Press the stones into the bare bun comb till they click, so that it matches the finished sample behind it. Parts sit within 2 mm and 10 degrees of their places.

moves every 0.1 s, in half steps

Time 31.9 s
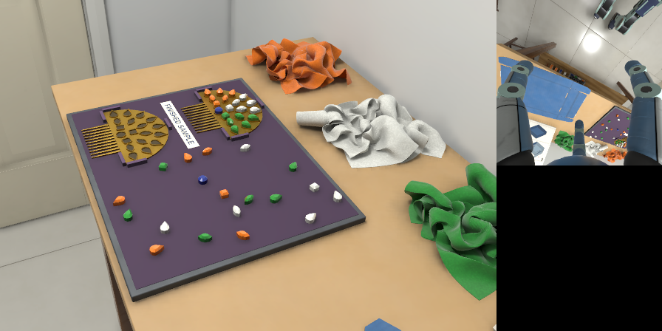C539 R475573258500600500457500590142t500418647i571541647m429541647e396475250

Rt500501500i499500500m501500500
R500512500t500512500i490494500m510494500
R500532500
R500558500t500510499i491495499m509495499
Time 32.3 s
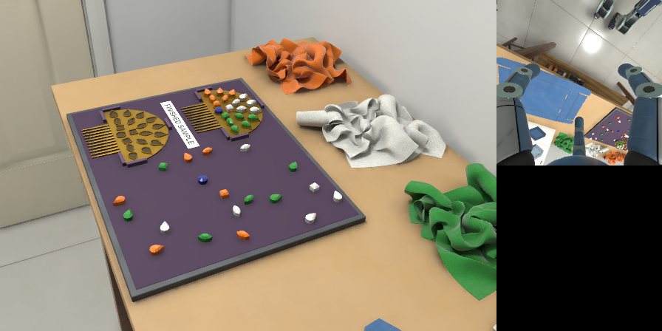C539 R475576258500600500457500590128t500428647i563536647m437536647e397475250

R500582500t500507499i491495499m509495499
R500592500t500506500i490495500m510495500
R498586501t500506500i490494500m510494500
R498566501t500506500i489494500m511494500
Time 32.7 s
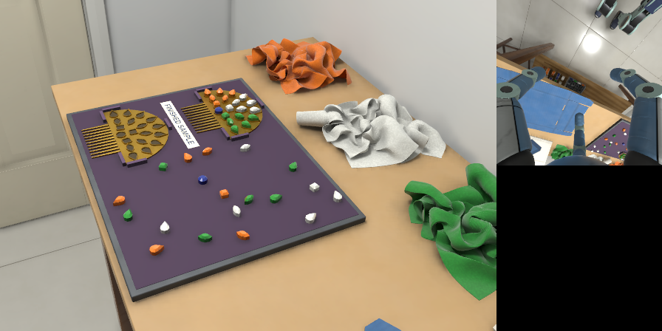C539 R475597258500600500457500590104t500437647i550529647m450529647e407479252

R500542500t500507500i490494500m510494500
R499522498t500508500i490494500m510494500
Rt500508500i490494500m510494500
R500502500t500509500i490494500m510494500
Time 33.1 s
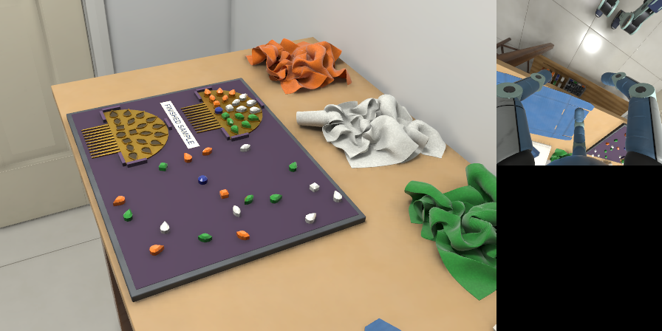C539 R475601258500600500457500590079t500446646i538522647m462522647e410481252

Rt500509500i490494500m510494500
Rt500511500i490494500m510494500
Rt500512500i490494500m510494500
Rt500512500i489494500m511494500
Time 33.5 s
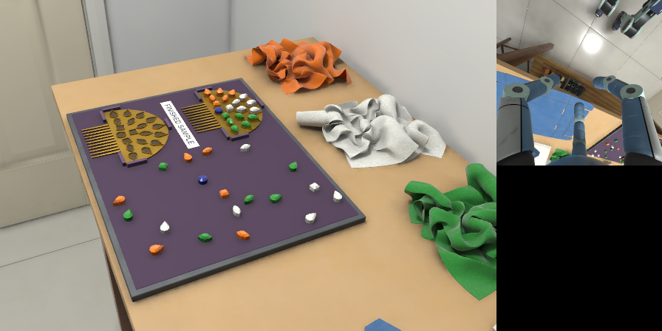C539 R475601258500600500457500590052t500460647i527515647m473515647e410481252

Rt500512500i490494500m510494500 B501501500
Rt500512500i495497500m505497500 B505505500
Rt500512500i496498500m504498500 B511511500
R501500504t500502499i495497498m505497498 B516516500
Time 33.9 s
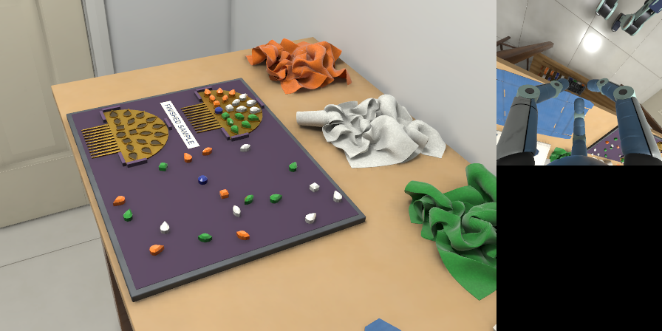C539 R476601262500600500457500590030t500475647i519511647m481511647e411481255

Rt500511496i483490492m517490492 B521521500
Rt500503499i496498498m504498498 B526526500
Rt500514496i487492493m513492493 B530530499
Rt500498502i509505504m491505504 B533533499
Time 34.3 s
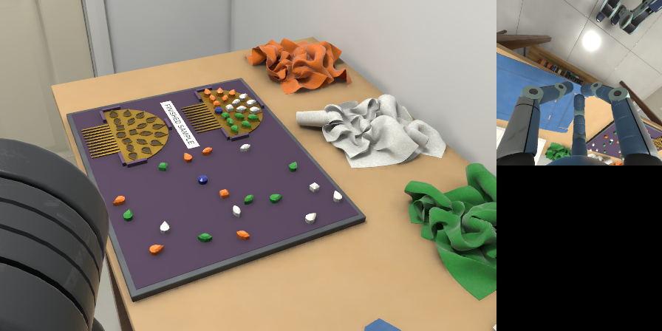C539 R481601275500600500457500590011t500481644i510506642m490506642e416481269

Rt500502500i499500500m501500500 B535535500
Rt500495503i510506505m490506505 B535535500
B535534500
B534534499
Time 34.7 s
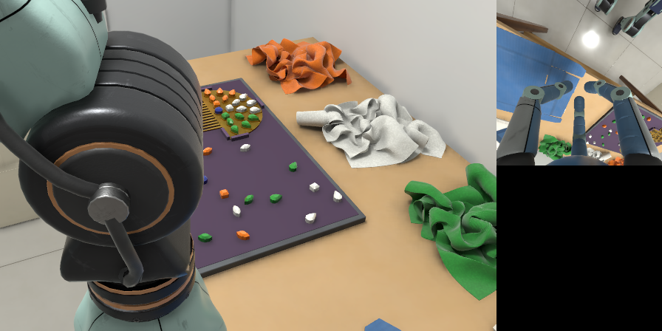C539 R489601299500600500457500590022t500480646i516509646m484509646e423481290

B531532499
B528528500
B524524500
B519519500
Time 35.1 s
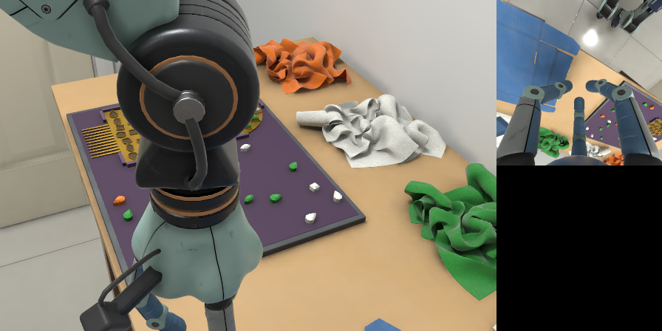C539 R494601313500600500457500590025t500479647i517510646m483510646e429481307

B514514500
B509509500
hold
hold
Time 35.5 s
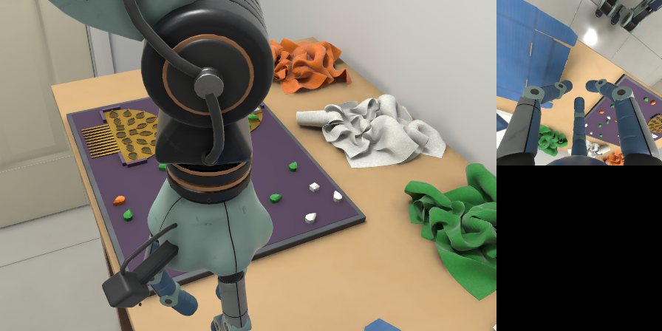C539 R496601319500600500457500590025t500479647i517510646m483510646e431481313

R498500499
R492504515
R483508532500502500500
R472514551500504500500
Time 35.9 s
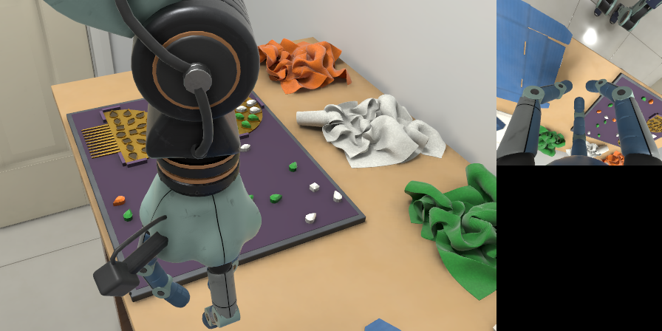C539 R493602323500600500458500591025t500479647i517510646m483510646e430480314

R464518566500504500500
R457520578500506500500
R454522583
R453524586502504501500
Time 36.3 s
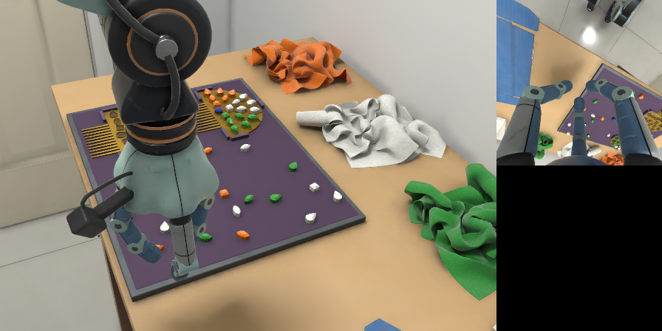C539 R484607341500600499461501592025t500479647i518510646m483510646e428480319

R453524586502506501500
R451524586502506501500
R453524586502506499500
R453522586500506500500
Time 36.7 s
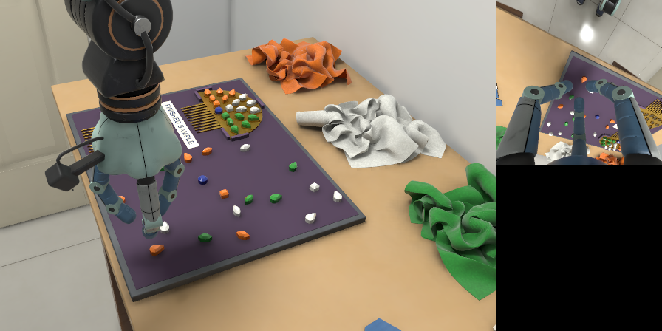C539 R473612360501600499465501594025t500479647i518510646m483510646e428482326

R454522587501506502500
R453524586502506501500
R454524583502504501500
R460520575502504501500
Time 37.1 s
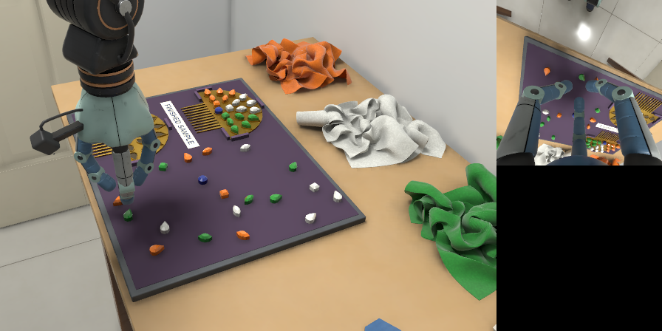C539 R464617376500600499469501595025t500479647i518510646m483510646e428486336

R466518561502504499500
R477512542
R487506525501502502500
R495502510
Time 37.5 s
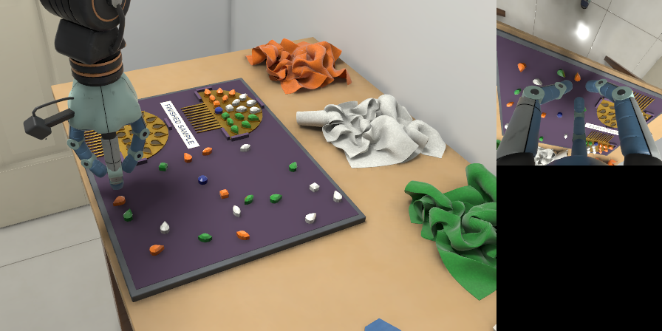C539 R458619387500600500471500596025t500479647i518510646m483510646e428488342

R499502502
hold
hold
hold
hold
hold
R501500502
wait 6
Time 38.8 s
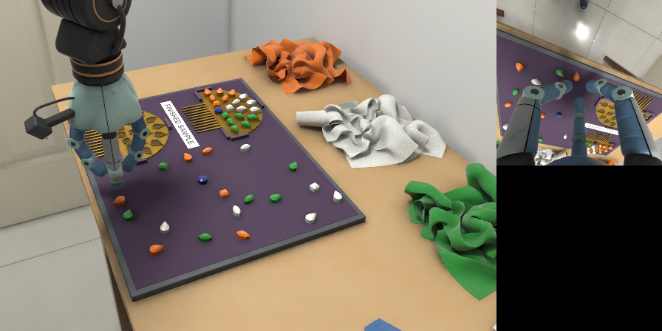C539 R458619387500600500471500596025t500479647i518510646m483510646e428489343

R503516495
R505532488500502500500
R506536492
R503534497
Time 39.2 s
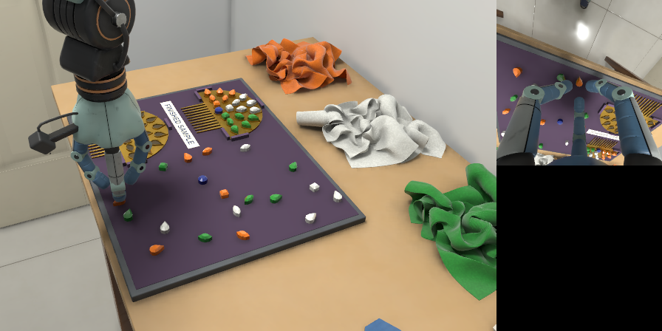C539 R459625386500600500472500596025t500479647i518510646m483510646e431491345

R500528500
R498520501
R500514500
R500510500
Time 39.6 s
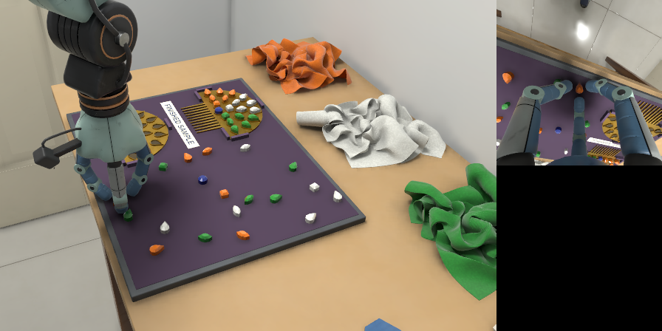C539 R459630386500600500472500596025t500479647i518510646m483510646e433494347

R500506500
hold
Rm499501500
Ri501501500
Rt500504500i497498500m503498500
R500500500t500502499i497498499m503498499
R500498500
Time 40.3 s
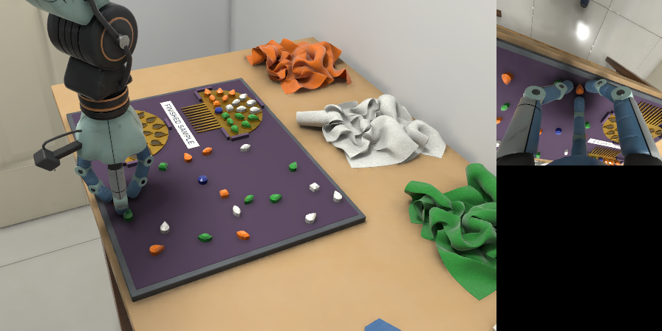C539 R459630385500600500472500596021t500481646i516509646m484509646e433494348

Rt500502499i497499499m502499499
hold
Rt500503501i498499501m502499501
Ri498499501
Rt500503501i498498501m502499501
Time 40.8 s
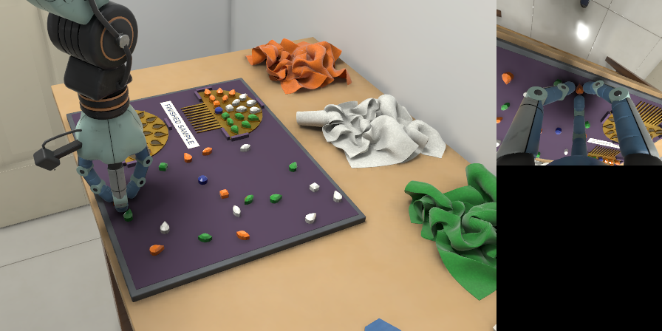C539 R459630385500600500472500596016t500484646i513508646m486508646e433494347

Rt500504500i496497500m504498500
Rt500505500i496497500m504498500
Rt500505500i496497500m504497500
Rt500501499i498499499m502499499
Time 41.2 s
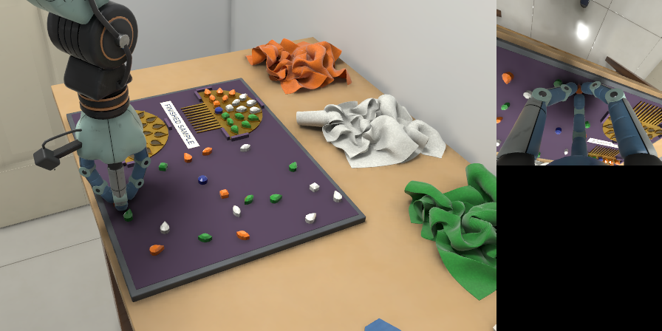C539 R459630385500600500472500596009t500488647i511506648m489507647e433494347

Rt500501499i497498498m503498498
Rt500501498
Ri497499498
Rm502499499
hold
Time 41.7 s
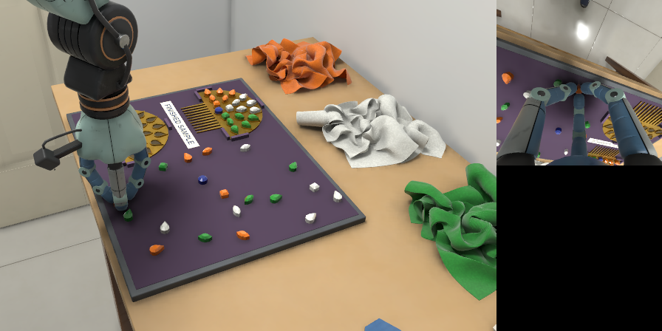C539 R459630385500600500472500596009t500487646i510506647m489506647e433494347

hold
R500494500
R500486500500502500500
R499478502500506500500
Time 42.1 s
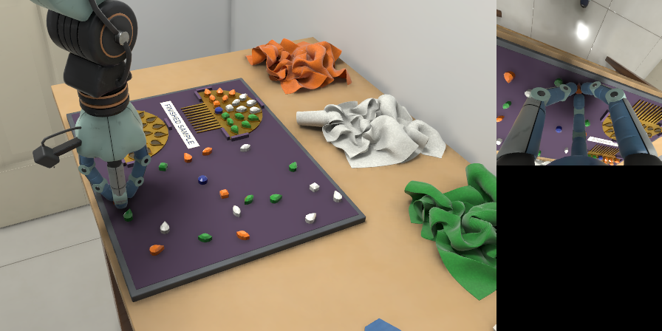C539 R459629385500600500472500596009t500487646i510506646m489506647e432493347

R497472509500512500500
R496472520500522500500
R494476529500532500500
R489486545500548500500
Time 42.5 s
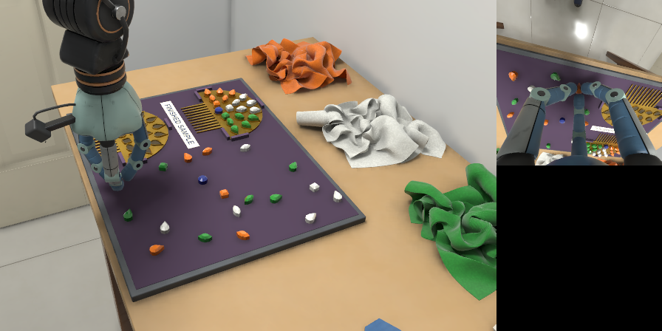C539 R458623389500600500488500599009t500487646i510506646m489506647e429491346

R485496561500562500500
R482500572500572500500
R482500577500580500500
R482500579500584500500
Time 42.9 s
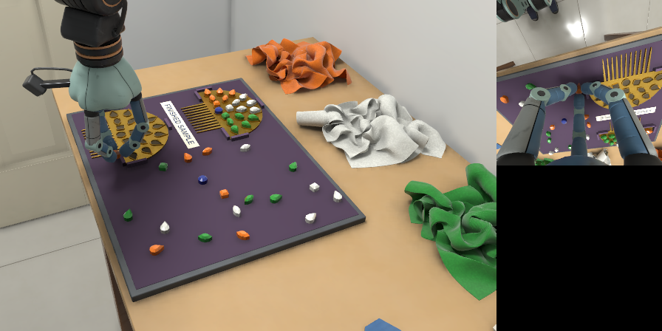C539 R455622404500600499540500591009t500487646i510506646m489506647e428495353

R482502579502584499500i498498499m503499498
R482502577502582499500
R480500579502582499500
R480500579500582500500
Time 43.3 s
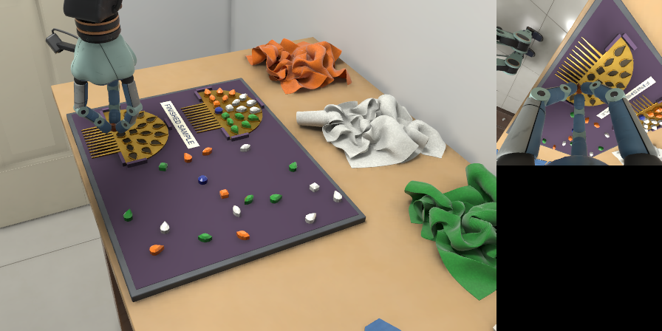C539 R451622422501600500587500550009t500487646i511505647m489506646e426501362

R482502577501580502500
R485508567502572499500
R488514556502560499500
R491514538502542499500
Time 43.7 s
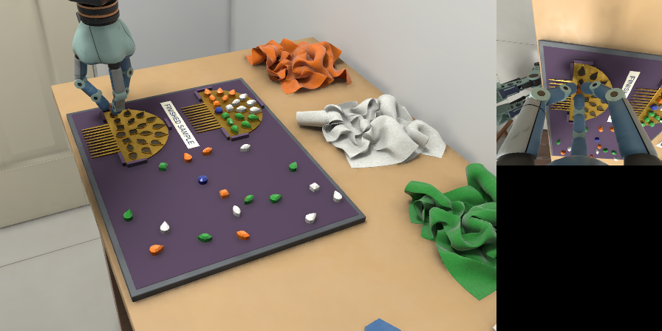C539 R447624437500600499600500498009t500487646i511505647m489506646e424510371

R494512523502524499500
R497508509502510499500
hold
hold
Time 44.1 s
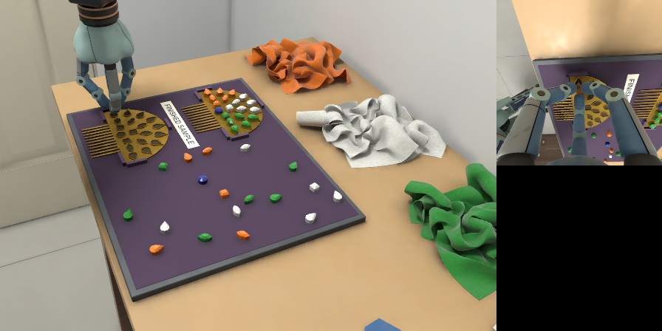C539 R446625440500600500599500487009t500487646i511505647m489506646e424512373

R502500499500500500500
hold
hold
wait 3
R498508501
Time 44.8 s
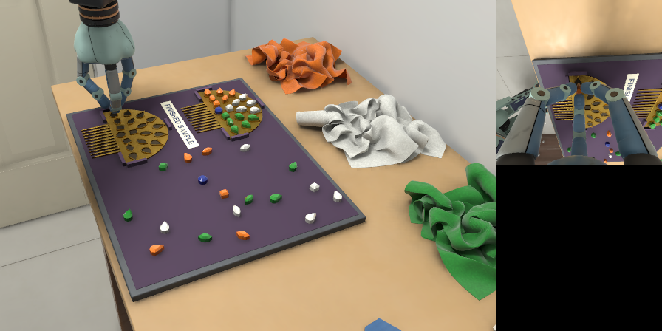C539 R446625440500600500599500487009t500487646i511505647m489506646e424512373

R496516501
R497514503i497499498m502498499
R499510502
R500506500
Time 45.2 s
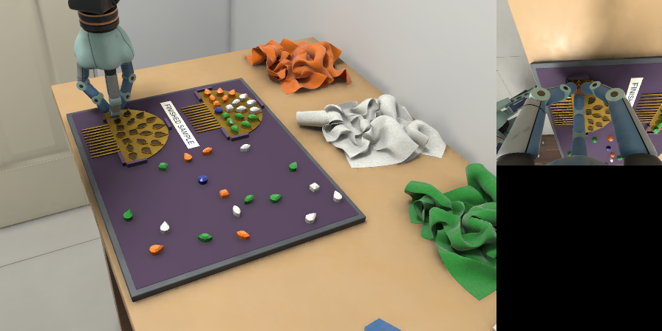C539 R446628440500600500599500487009t500487646i510506646m489506646e424514374

R499504498i498499499m501499499
Rt500501500i499500500m501500500
R500502500t500499500i501500500m499501500
Rt500498500i502501500m499501500
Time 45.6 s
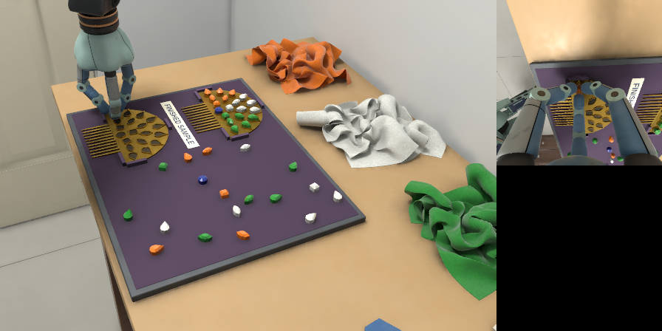C539 R446629440500600500599500487010t500487646i511506646m488506646e424514374

Ri501500500
hold
hold
R500492500t500498501m499501501
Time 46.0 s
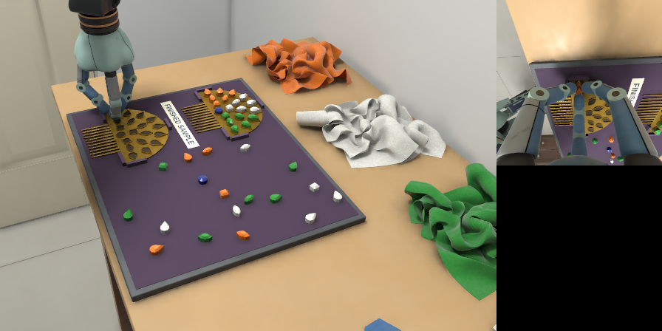C539 R446629440500600500599500487011t500487646i512506646m488507646e424514374

R500482500t500502501i496498500m502499501
R500484500t500503501m503498501
R499494498t500505500i496498500m504498500
Rt500505500i495498500m505497500
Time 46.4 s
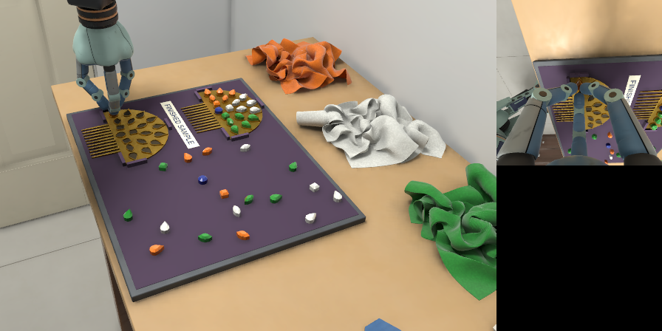C539 R446626440500600500599500487006t500489647i509505647m490506647e424512373

Rt500502499i498499499m502499499
R500502500t500499500i501501500
R500506500t500499500
R500510500
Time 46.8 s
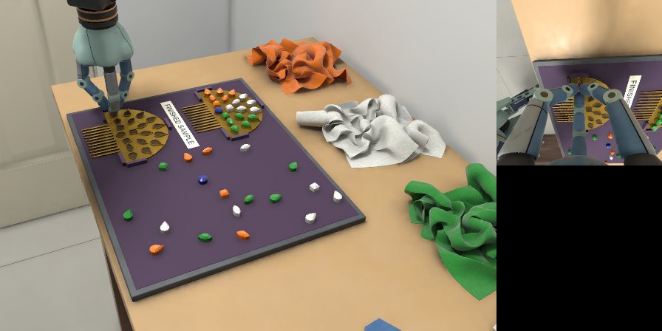C539 R446627440500600500599500487003t500490646i508504646m492504646e424513373

R500514500
R500516500m499500501
R500516500
R500520500m499501501
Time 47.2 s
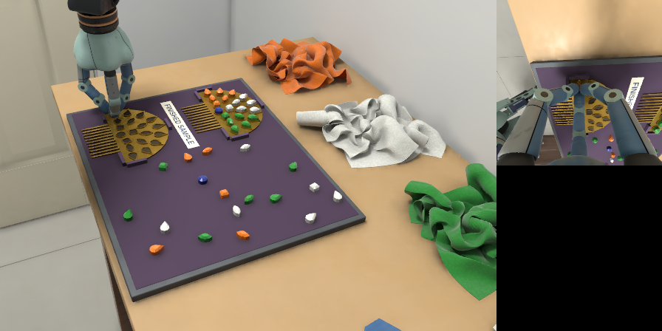C539 R446628440500600500599500487003t500490646i508505646m492504646e424514374

R500522500
R500524500
R500528500m499501502
Rt500501500i500499500m499501501
Rt500505498i494496497m505497498
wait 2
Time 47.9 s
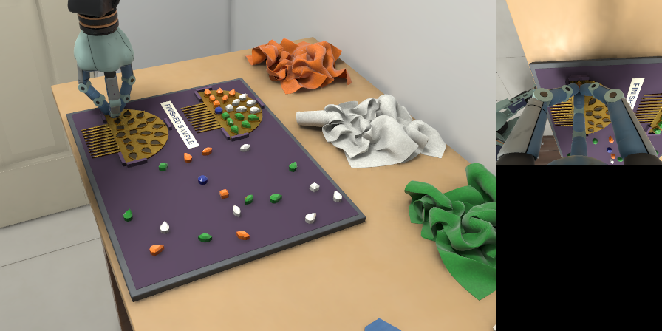C539 R446629440500600501599500487003t500490646i508505645m492504645e424514374

R499506498m505497498
R500488500
R500476500
R501470498t500503498i496498498m503498498
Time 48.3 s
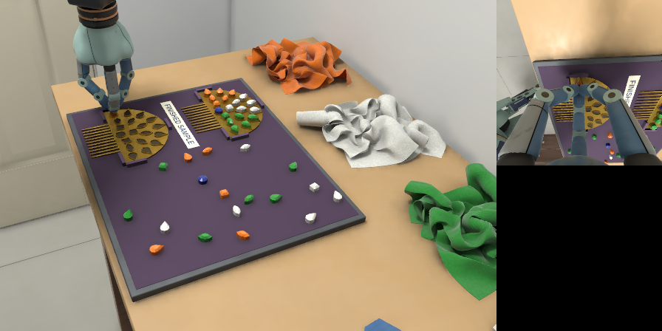C539 R446625440500600500599500487000t500492646i506504645m493503645e424512373

R505476484500502500500t500499500i501500500m500501500
R514482471500504500500t500492501i508504501m493505501
R525490451500504500500t500491501i509505501m492505501
R530496434500504500500m493504501
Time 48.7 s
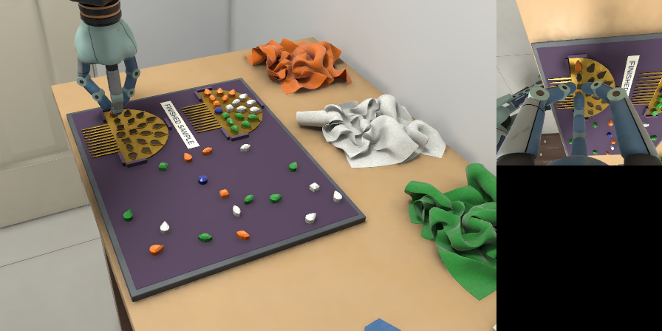C539 R450622431500600500599500484014t500484646i513507646m487507646e425507368

R534500420498506501500
R537500415498508501500m498501501
R539500415500508500500
R539498415500506500500
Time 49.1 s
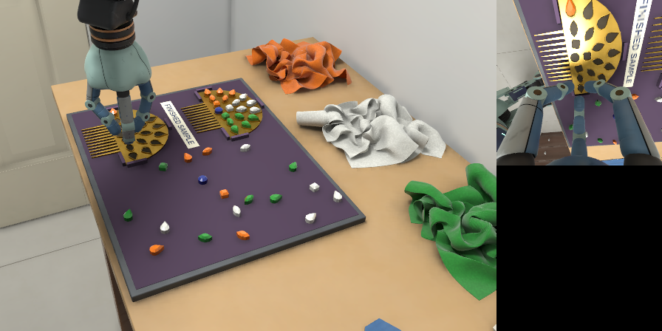C539 R458622413500600501598500479019t500482647i516509646m485509647e429500359

R539498415498506501500
R539500417498508501500
R539500417498508501500
R541500414499506498500
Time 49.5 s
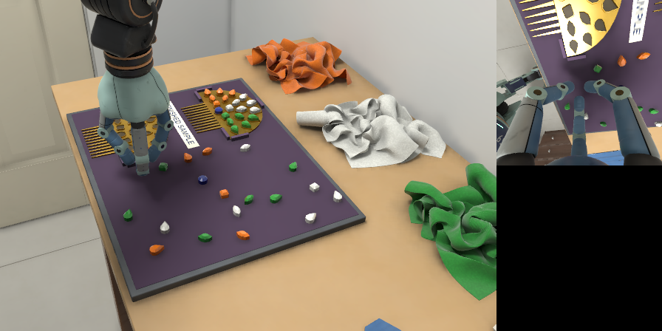C539 R467622394500600500596500474019t500482647i516509646m485509647e433495349

R538500413499506498500
R537500417498506501500
R534500427498506501500
R529502439498506501500
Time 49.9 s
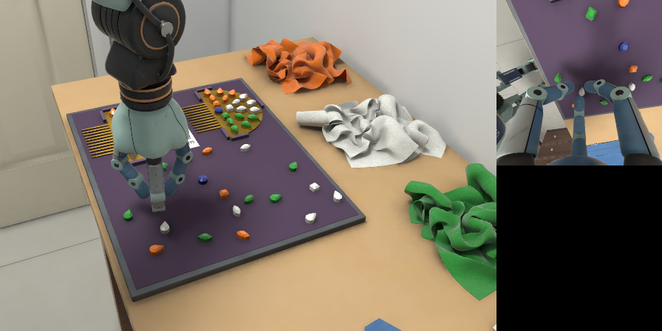C539 R475622377500600500595500469019t500482647i516509646m485509647e436492340

R518502457
R511502474499502498500
R505502488
hold
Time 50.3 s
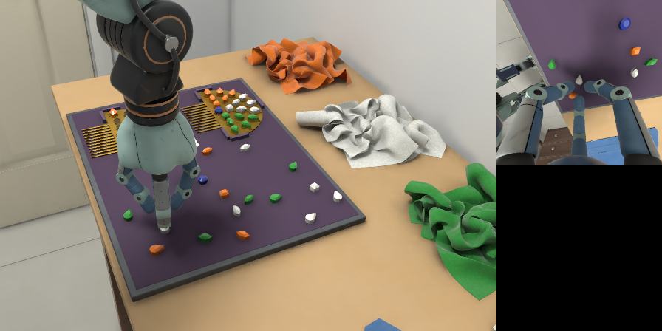C539 R477622372500600500595500468019t500482647i516509646m485509647e437491337

hold
hold
hold
hold
R500516500500506500500t500502499i498499499m503498499
